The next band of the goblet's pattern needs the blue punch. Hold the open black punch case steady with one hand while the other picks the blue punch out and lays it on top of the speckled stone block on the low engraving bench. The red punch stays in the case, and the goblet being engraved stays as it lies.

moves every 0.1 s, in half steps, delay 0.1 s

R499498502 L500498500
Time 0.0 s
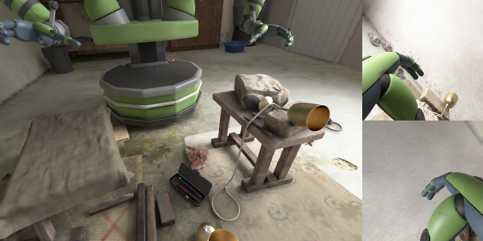C534 R415513357576517437441475423118t515472641i523610644m506610644e335437410 L582532430463530412408501539118t515527641i523390644m506390644e598428504

Rt508505502i500504499m500501500
Rt539529504i501518494m500510500
Rt569568490i502530487m499534495
Rt564603465i503544473m498543490
Rt519614445m498547478
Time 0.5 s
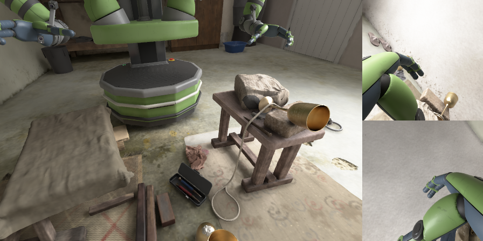C534 R415513357576517437441475423111t556500644i524628638m506624644e335437410 L582532430463530412408501539118t515527641i523390644m506390644e598428504

Rt480586453i502518484
Ri501506493m500516487
Rm500506494
Rt492505498 Lm500501500
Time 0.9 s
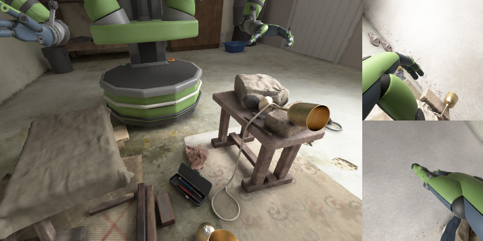C534 R415513357576517437441475423033t571617587i527660615m504671622e335437410 L582532430463530412408501539118t515527641i523390644m506390644e598428504

R505508503501498503500i500501499 L490496493504502497500t500495502i500506500m500506500
R517522506502494510500 L474492481507502495500t500489502i500512500m500512500
R532542511503488517500 L451486458514504489500t500489502i500512500m500511500
R546560516505482527500 L431482437519506485500t500492503i500505501m500503500
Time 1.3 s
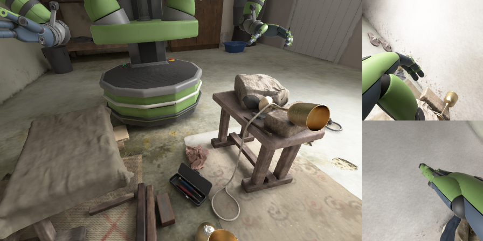C534 R416515357576519438443475422031t563622585i527662612m504674619e335437409 L581532429463532413408502540112t515523643i523396644m506396644e598427503

R557574521506476532500 L414482417525510481500t500500499i500501500m500501500
R560582523508474538500 L403486408528512478500t500497500i500503500m500502500
R564586525507472539500 L396490404531512477500t500484501i499513500m500508500
R561586525507474539500 L393498405532512476500t500500499i500501500m500502500
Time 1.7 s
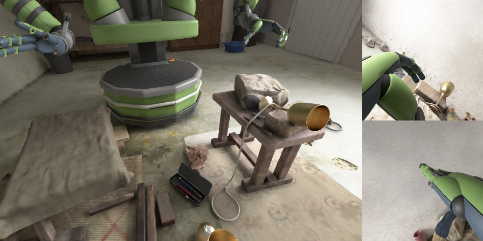C534 R425527361578534448458469415031t563622585i527662612m504674619e341441403 L568530416463547420410505544099t515516644i523402644m506401644e592420492

R558588526509472540500 L394508403532510476500i500497500m500499500
R557586526509472540500 L394518403532510476500
R555586525509472540500 L396528404532510476500
R552586526509474540500 L399538406532512476500t500499499
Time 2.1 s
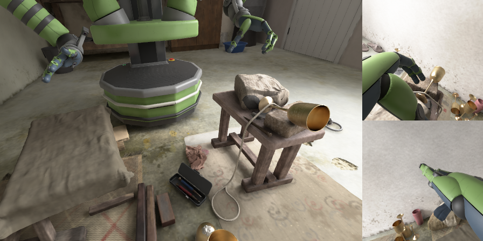C534 R435544365575555463480465408031t563622585i527662612m504674619e350445397 L550532400466566433415509551099t515517644i523404644m506403644e581415473

R551584527507474539500 L402548409532512476500
R547584527507472541500 L405558411531510477500
R545584527507472541500 L410568416530510479500t500501498
R542582527508472542500 L413576419528508478500
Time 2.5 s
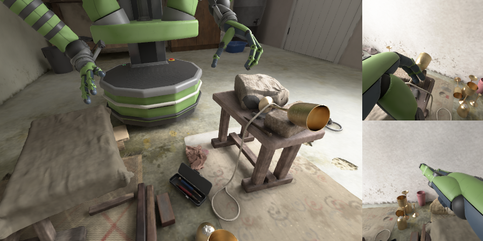C534 R444560371565573477503468405031t563622585i527662612m504674619e362448391 L533541385472581449420510559098t515515644i523403644m506403644e566417452

R540582527509474540500 L417586424528508478500
R538582527509474540500 L422592428526508479500
R536582527507474539500 L429600432525508481500
R533582527507472539500 L433604436524508483500
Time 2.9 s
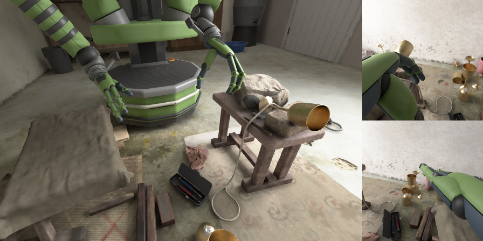C534 R450575376548587491525476406031t563622585i527662612m504674619e377450387 L519556372481592465424509565098t515516643i523403644m506403644e549425434

R531582528507472539500 L436610440522508482500
R528582529508472542500 L439612443521508484500e407600439
R525580530508474542500 L440616446521508484500e410608447
R522580528507474541500 L444616446521508484500
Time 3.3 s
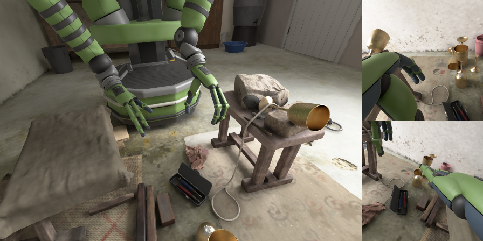C534 R454591381528596501544489411031t563622585i527662612m504674619e395453385 L508575362489597479429507570098t515516643i523403644m506403644e532440422

R520578528507474539500 L443612448519508485500
R515574528507474537500 L448606452517508484500
R513562524506478532500 L456590458515506487500
R508548520504484524500 L465570467512504490500
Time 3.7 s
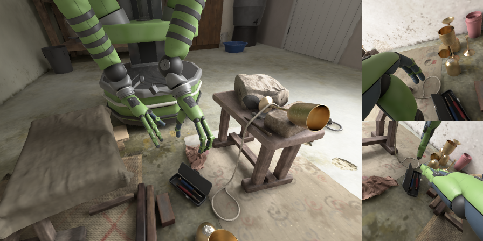C534 R456605386504600509559505419031t563622585i527662612m504674619e416457386 L499595354498600492432505574098t515516643i523403644m506403644e517459415

R505530512502490514500 L477544478507502495500
R502514505501494507500 L487522491
hold
hold
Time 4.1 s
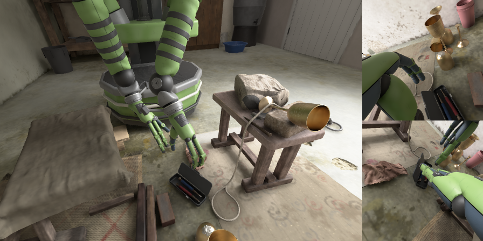C534 R457612389492599511564513424031t563622585i527662612m504674619e426460389 L495605350502600498434503575098t515516643i523403644m506403644e509471414

hold
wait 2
L501496498
hold
hold
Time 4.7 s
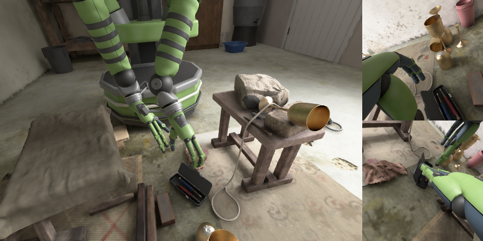C534 R457612389491599511564514425031t563622585i527662612m504674619e426460389 L494605349502600497434503575098t515516643i523403644m506403644e509471414

L502496501
hold
hold
hold
R500504500e507506504 L500504500e504510502
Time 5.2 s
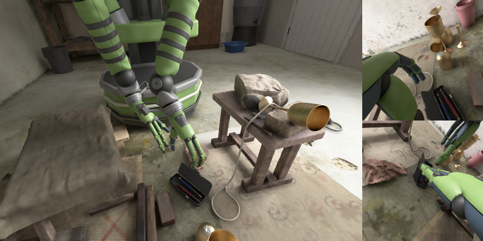C534 R457612389492599511564514424031t563622585i527662612m504674619e426460389 L495605349502600497434503575098t515516643i523403644m506403644e509471414

R500518500e505520503 L500518500e502524501
R499536502e505538503 L500536500e502542501
R500552500e502554501 L499552502e500556500
R502560501e502562501 L500560500e500564500
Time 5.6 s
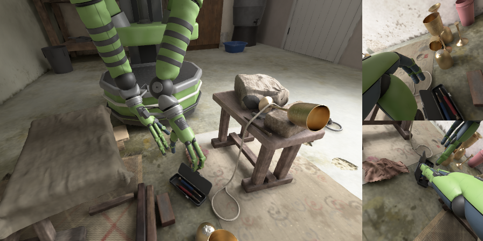C534 R456616389492599511564514424031t563622585i527662612m504674619e427463389 L495609349502600497434503575098t515516643i523403644m506403644e510474414

R502560501e500562500 L500560500e500564500
R500550500e500552500 L500550500e500554500
R500532500e498536499 L500532500e500534500
R500514500e500518500 Le500518500
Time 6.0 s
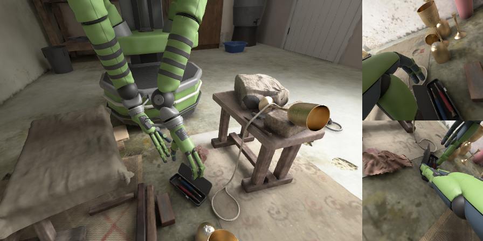C534 R457626389491599511564514424031t563622585i527662612m504674619e427473389 L495619349502600497434503575098t515516643i523403644m506403644e510484414

Re498508499
hold
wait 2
R505514489 L500512500
R511530478499498502500 L502526496502500501500
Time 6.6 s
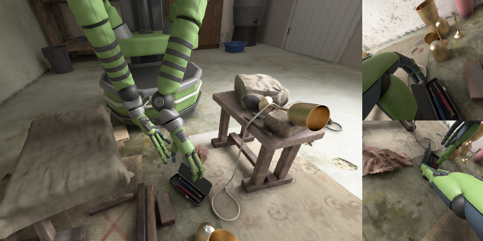C534 R457627389492599511564514424031t563622585i527662612m504674619e427475389 L495620349502600497434503575098t515516643i523403644m506403644e510486414

R514544471499496502500 L504542495
R514548471 L504548495504498502500
R510542476 L504550495503498504500
R505534485500498500500 L505550494503498504500
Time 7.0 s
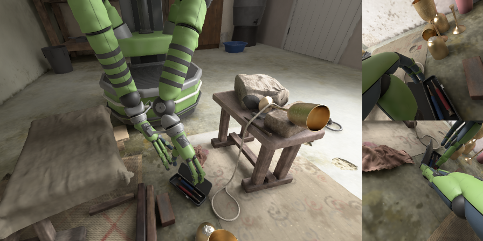C534 R459633385491599510565514425031t563622585i527662612m504674619e428481390 L495626349502600499434502575098t515516643i523403644m506403644e509492414

R504526493 L505544494
R502522496 L504538495502500501500
R500516500 L501524498
hold
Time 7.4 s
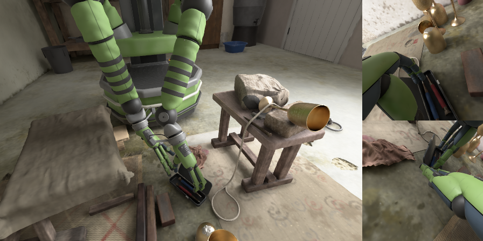C534 R459639383490599510566514426031t563622585i527662612m504674619e428487390 L496634348500600500433500575098t515516643i523403644m506403644e509501415

hold
L501498498
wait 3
R500496500
hold
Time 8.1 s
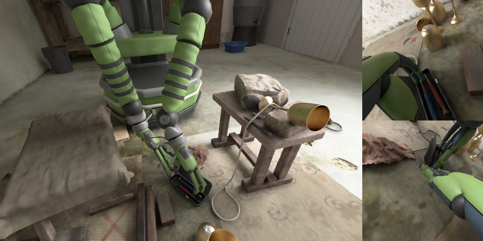C534 R459640383490599510566514426031t563622585i527662612m504674619e428488389 L496636348500600501433499575098t515516643i523403644m506403644e509503416

hold
hold
R500500500 L500508500
L500518500500498500500
R500502500 L502522501
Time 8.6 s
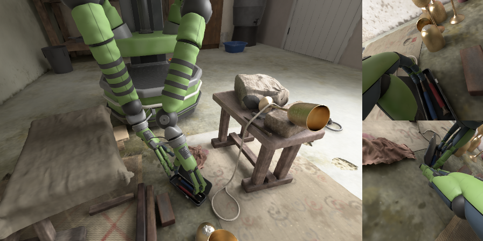C534 R459640383490599510566514426031t563622585i527662612m504674619e428488389 L496636347500600501433500575098t515516643i523403644m506403644e508503416

R500502500 L502520501
hold
L499508502
R500500500 L499508502498500499500
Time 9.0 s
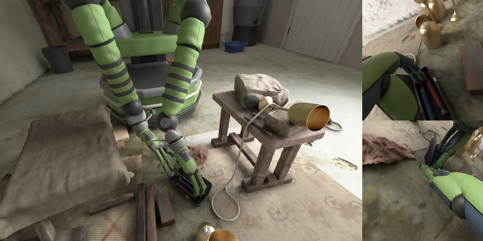C534 R459640383490599510566514426031t563622585i527662612m504674619e428488390 L496639347500600501433499574099t515517643i523403644m506403644e508506417

Lt501498500
hold
Lt501497501
hold
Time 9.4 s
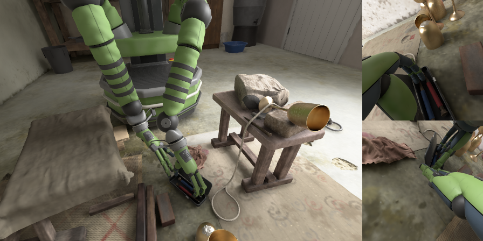C534 R459640383490599510566514426031t563622585i527662612m504674619e428489390 L496639347499600501433498574099t514517642i523403644m506403644e509506417

hold
R500500500 L498500504498500499500t502496501
L499498502500498500500
R499502502 L500496500500496500500t502496500
L499498497499494497500t501498500
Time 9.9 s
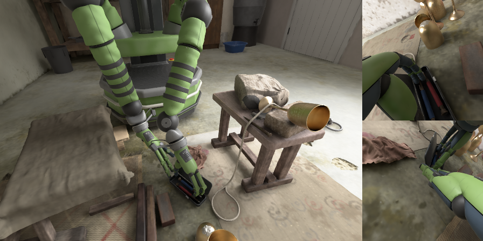C534 R459640383490599510566514426031t563622585i527662612m504674619e428489390 L496639347498600502433497574097t515515643i523403644m506403644e509506417

L498500499497496496500t499501500
L500504500t499502500
L503506499t499502500
L503506499
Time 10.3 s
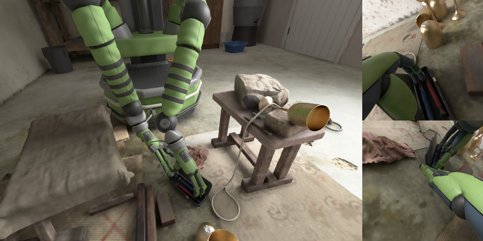C534 R459641383490599510566514426031t563622585i527662612m504674619e428489390 L496639347499600501431498572096t516514643i523403644m506403644e508507417

hold
hold
hold
hold
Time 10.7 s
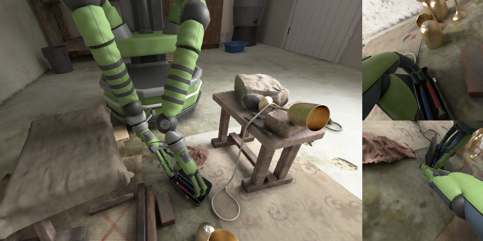C534 R459641383490599510566514426031t563622585i527662612m504674619e428489390 L496640347500600500431500572098t515515643i523402644m506403644e507508417

hold
L499502502
Li501501500
L501502503499500502500
L503500504492500507500
L505498504487502514500i500501500
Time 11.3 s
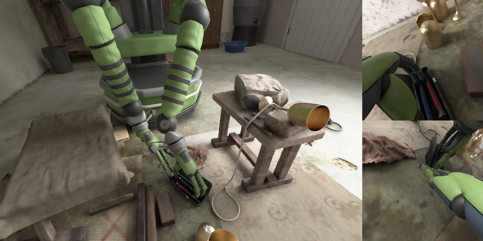C534 R459641383490599510566514426031t563622585i527662612m504674619e428489390 L496640346500600500431500572098t515515643i523402644m506403644e507508417

L505498504482502518500
L504500506483502516500
L501500503488502512500
L500500500493504505500
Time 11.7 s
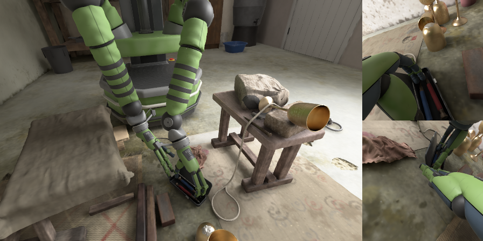C534 R459641383490599510566514426031t563622585i527662612m504674619e428489390 L497640347493599492431501573098t515515643i524403644m506402644e511505416

L499498497499506502500
L499498497500508500500
L497498496500508500500
L499500497500508500500
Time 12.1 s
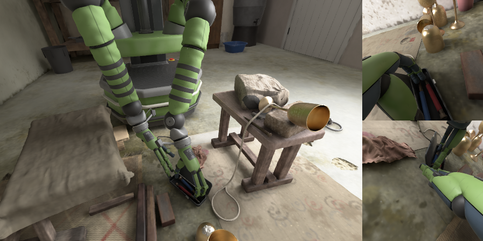C534 R459641383490599510566514426031t563622585i527662612m504674619e428489390 L496640346489599489434502575098t515515643i523403644m506402644e512505416

hold
hold
L500498500
hold
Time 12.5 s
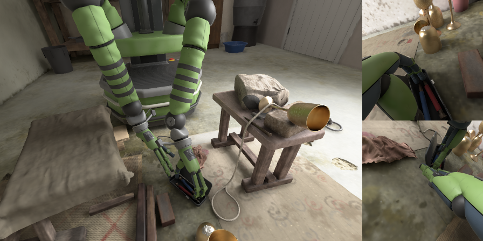C534 R459641383490599510566514426031t563622585i527662612m504674619e428489390 L496640346489599489436502577098t515515643i523403644m506403644e512505416

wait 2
L498496499504498493500
L498496499507496486500
L498496499512492479500
L498496499515488478500
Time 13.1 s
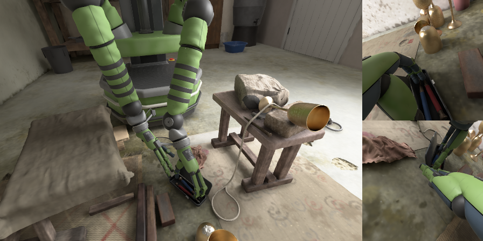C534 R459641383490599510566514426031t563622585i527662612m504674619e428489390 L496640346493599491436502576098t515515643i523403644m506402644e510505416

L498498499519490480500
L496500498519494485500
L496500498513500491500
L496498498507504495500
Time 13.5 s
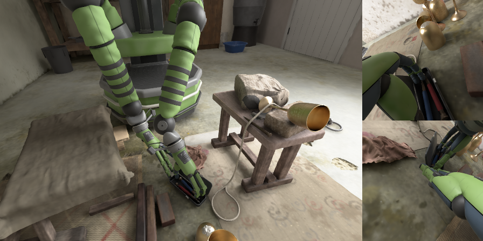C534 R459641383490599510566514426031t563622585i527662612m504674619e428489390 L497640346505600502432502573098t515515643i523403644m506402644e504509417

L496500498503508499500
L496500498500510500500
L497498496500510500500i500499500
L497498496500510500500
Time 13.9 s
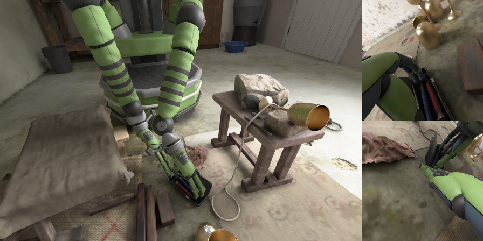C534 R459641383490599510566514426031t563622585i527662612m504674619e428489390 L496640346507600503434502575098t515516643i523403644m506402644e504510417

L498498499498506499500
L499498502496502498500
L504496506494494504500
L505498507494488508500
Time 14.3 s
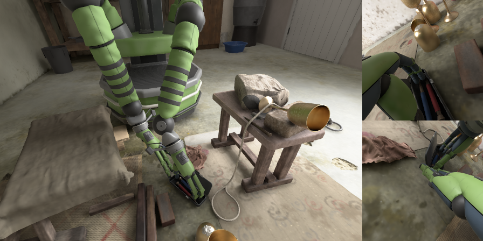C534 R459641383490599510566514426031t563622585i527662612m504674619e428489390 L496640346508600502437503578098t515515643i523402644m506402644e503509417

L508500506495490511500i500501500
L505502504497494510500
L504500502498498508500
L502498501500500504500
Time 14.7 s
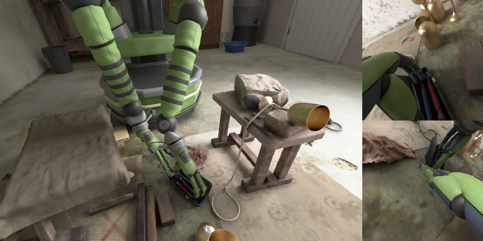C534 R459641383490599510566514426031t563622585i527662612m504674619e428489390 L497640346502600499433502575098t515515643i523403644m506402644e505508417

L500498500
hold
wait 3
L500500500
L500502500
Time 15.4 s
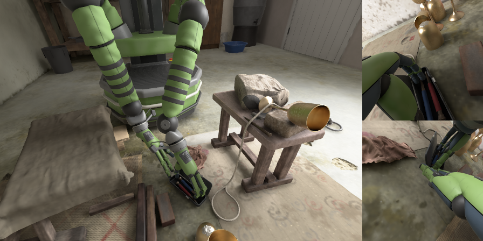C534 R459641383490599510566514426031t563622585i527662612m504674619e428489390 L497640346501600500434501575098t515516643i523403644m506402644e506507417

L500504500502500501500
hold
L500500500
hold
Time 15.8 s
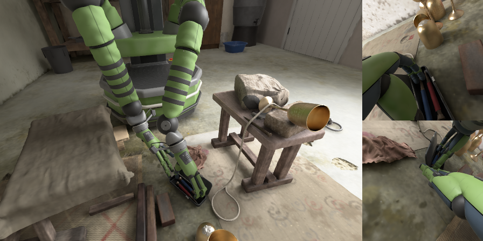C534 R459641383490599510566514426031t563622585i527662612m504674619e428489390 L496641346500600501434500575098t515516643i523403644m506402644e506508417

hold
L499498502500502500500t500499502i500502500m500503500
L498498504t500497500i500505500m500505500
L498498504501502503500t500497500i500505500m500505500
L498498504t500494499i500505500m500505500
L498498504t500498502i500501500m500501500
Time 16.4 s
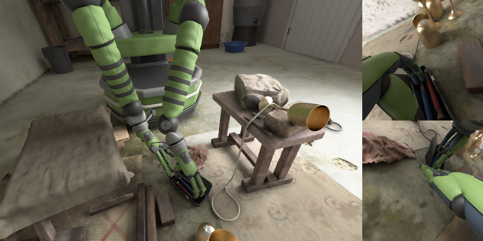C534 R459641383490599510566514426031t563622585i527662612m504674619e428489390 L496641347500600501434499575092t515513644i523407644m506406644e506508417

L496498505502500501500t500497502i500502500
L496498505504502502500t500494501i499504500m500501500
L496500505t500490502i499507500m500503500
L497500505
